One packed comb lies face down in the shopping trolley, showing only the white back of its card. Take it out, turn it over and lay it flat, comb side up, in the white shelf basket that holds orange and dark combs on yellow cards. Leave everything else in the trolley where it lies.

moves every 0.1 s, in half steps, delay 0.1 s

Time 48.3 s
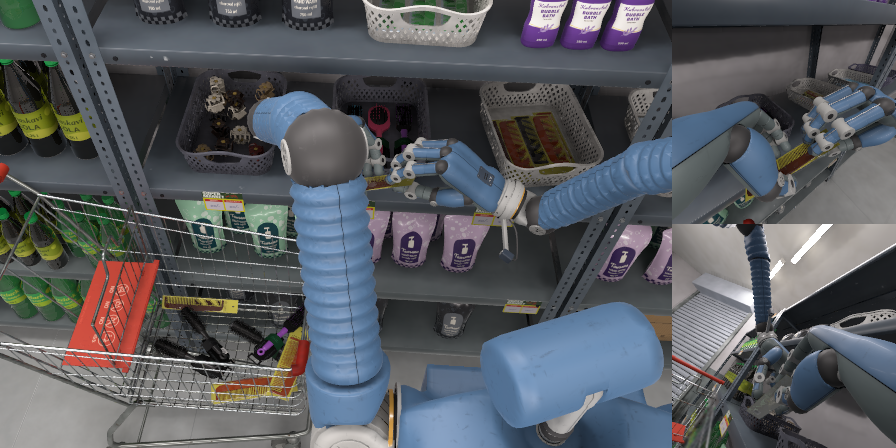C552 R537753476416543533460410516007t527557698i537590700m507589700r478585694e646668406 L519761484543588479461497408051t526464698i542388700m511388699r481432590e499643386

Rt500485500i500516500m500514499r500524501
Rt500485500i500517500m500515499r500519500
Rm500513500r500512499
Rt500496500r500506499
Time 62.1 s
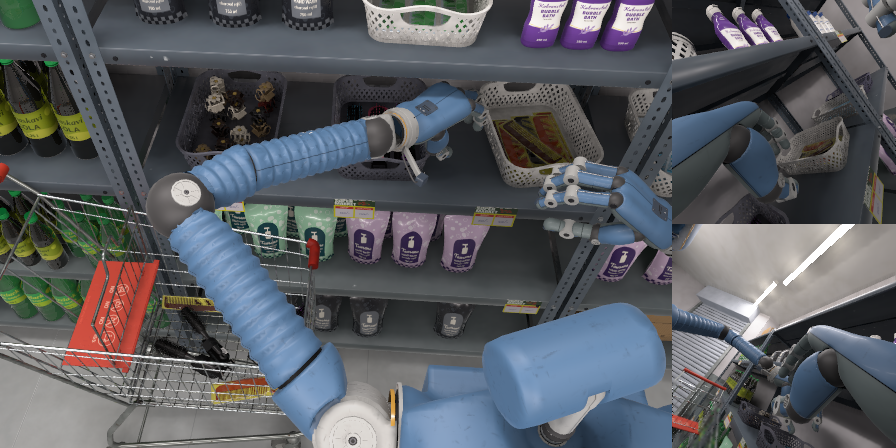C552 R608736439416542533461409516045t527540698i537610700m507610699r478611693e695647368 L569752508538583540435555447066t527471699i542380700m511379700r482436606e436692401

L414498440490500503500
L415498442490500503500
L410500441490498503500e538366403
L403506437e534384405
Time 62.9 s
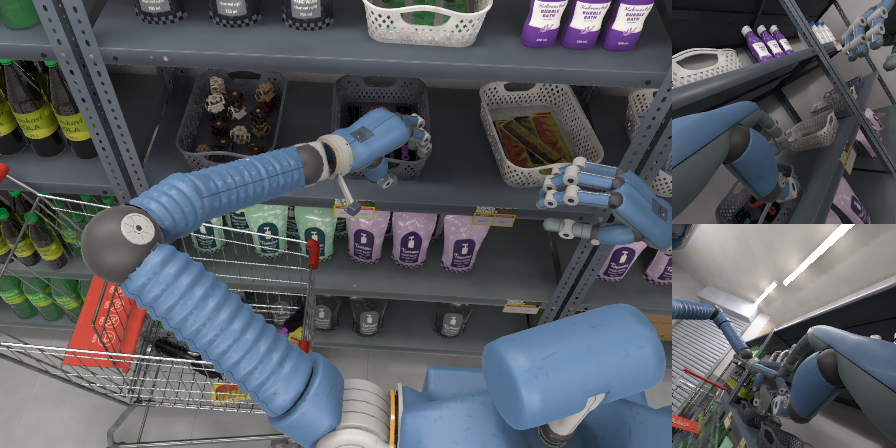C552 R608736439416542533461409516045t527540698i537610700m507610699r478611693e695647368 L535755487539584537436554444066t527471699i542380700m511379700r482436606e427673367

L442512461e529450461
L469506478494500506500e533456486
Le535462501
hold
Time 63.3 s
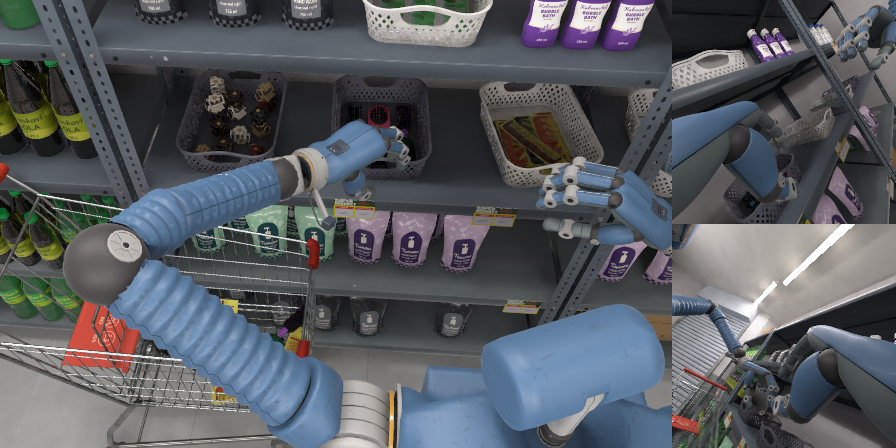C552 R608736440416543533460410516045t527540698i537610700m507610699r478611693e695647368 L528757483538585536436552444066t527471699i542380700m511379700r482436606e427669361

hold
hold
hold
L501496497
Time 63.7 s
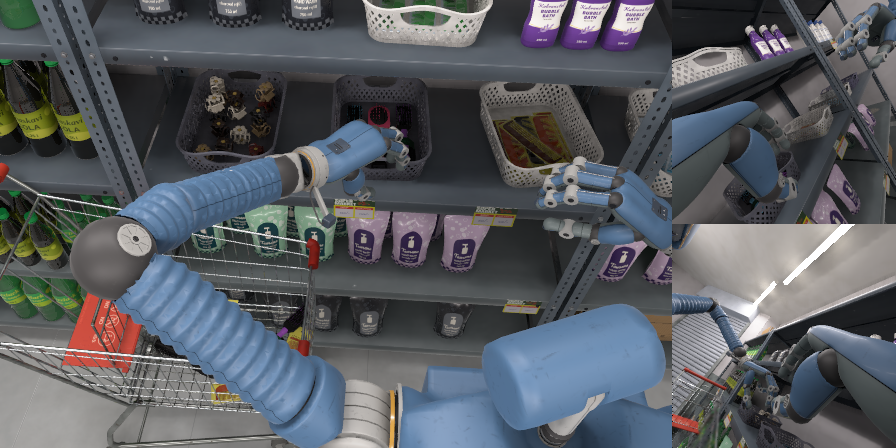C552 R608736440416543533460410516045t527540698i537610700m507610699r478611693e695647368 L527757483537586535435551443066t527471699i542380700m511379700r482436606e430667361

L502494499
hold
hold
L502496499
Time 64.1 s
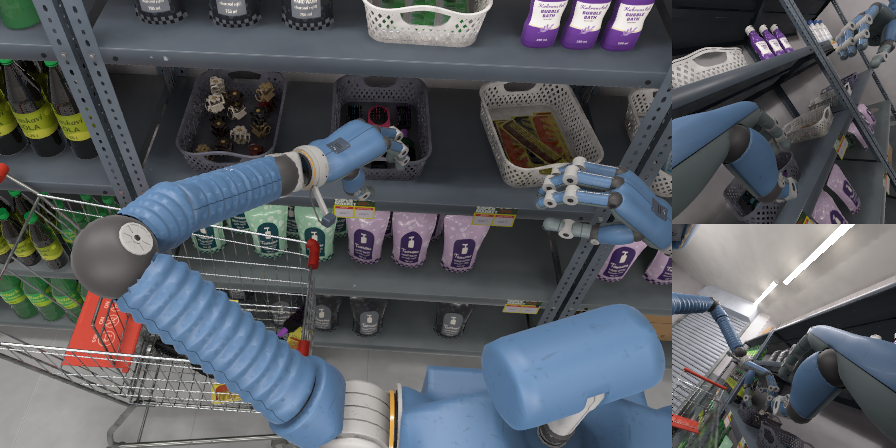C552 R608736440416543533460410516045t527540698i537610700m507610699r478611693e695647368 L527757483537586535435550443066t527471699i542380700m511379700r482436606e430666361

hold
hold
hold
hold
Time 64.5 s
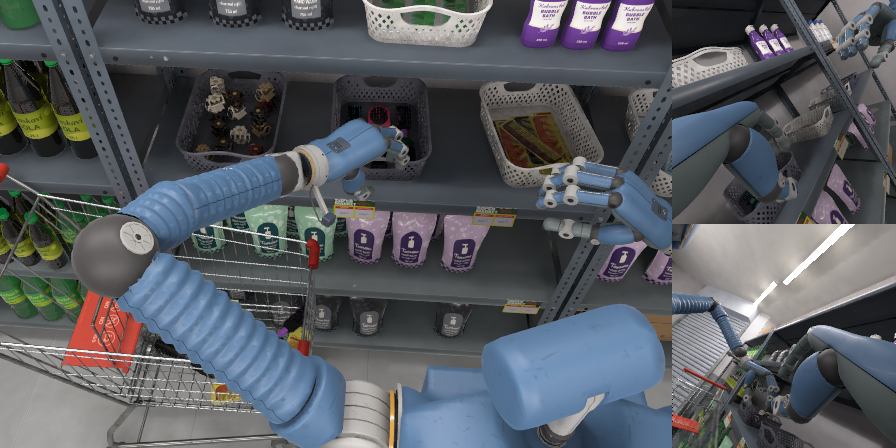C552 R608736440416543533460410516045t527540698i537610700m507610699r478611693e695647368 L527757483537586535435550443066t527471699i542380700m511379700r482436606e431666361

hold
hold
hold
hold
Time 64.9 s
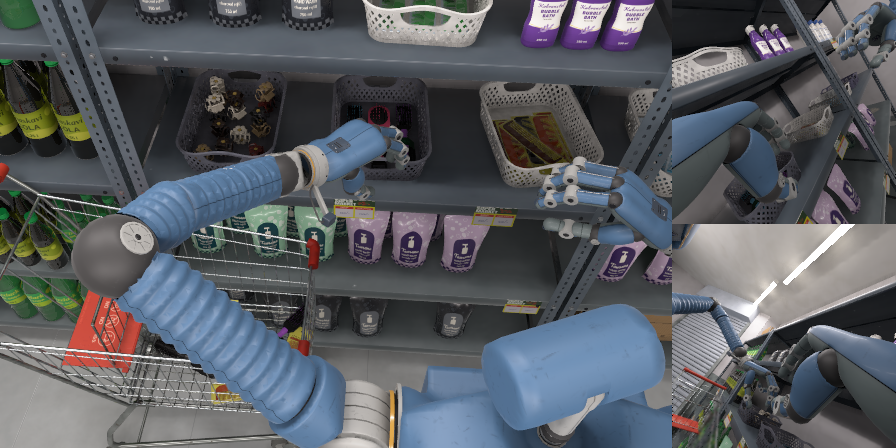C552 R608736440416543533460410516045t527540698i537610700m507610699r478611693e695647368 L527757483537586535435551443066t527471699i542380700m511379700r482436606e430666361

done
